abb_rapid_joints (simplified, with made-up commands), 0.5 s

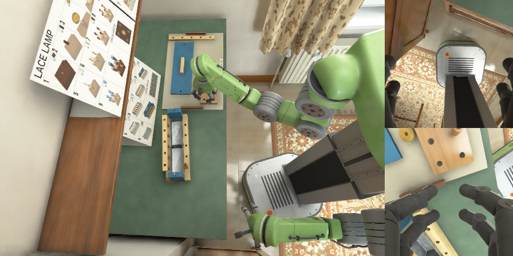R joints 46 -15 76 53 119 150 -71, 391 -493 142, 0 1 -100, -80 60 1, 26, tips 18 -21 147, 18 21 147, -18 21 147, -18 -21 147. L joints -16 -55 94 80 105 165 -149, 373 119 178, 0 0 -100, 0 -100 0, 126, tips 18 74 147, 18 -74 147, -18 -74 147, -18 74 147. Torso joints 754. Base. Camera 513 39 1213, -2 -34 -94, -96 27 -8
T_ROB_R: MoveAbsJ [45.8,-15.1,76.3,52.7,119.3,150.2,-70.6], v10, fine, tool0;
T_ROB_R: g_MoveTo 25.6;
T_ROB_R: Set_thumb [18.4,-20.7,147.1];
T_ROB_R: Set_index [18.4,20.8,146.8];
T_ROB_R: Set_middle [-18.4,20.8,147.0];
T_ROB_R: Set_ring [-18.4,-20.7,146.9];
T_ROB_L: MoveAbsJ [-16.0,-54.9,94.2,80.0,104.8,164.8,-149.2], v10, fine, tool0;
T_ROB_L: g_MoveTo 126.1;
T_ROB_L: Set_thumb [18.4,74.0,146.6];
T_ROB_L: Set_index [18.4,-74.1,146.5];
T_ROB_L: Set_middle [-18.4,-74.1,146.5];
T_ROB_L: Set_ring [-18.4,74.1,146.5];
Set_torso [753.6];
Set_base [0.0,0.0,0.0];

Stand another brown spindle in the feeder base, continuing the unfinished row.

T_ROB_R: MoveAbsJ [55.7,-11.1,68.8,57.0,119.2,150.2,-54.2], v200, fine, tool0;
T_ROB_R: Set_index [18.4,20.9,146.7];
T_ROB_R: Set_middle [-18.4,20.6,147.0];
T_ROB_R: Set_ring [-18.4,-20.0,146.8];
Set_base [0.0,0.1,0.0];
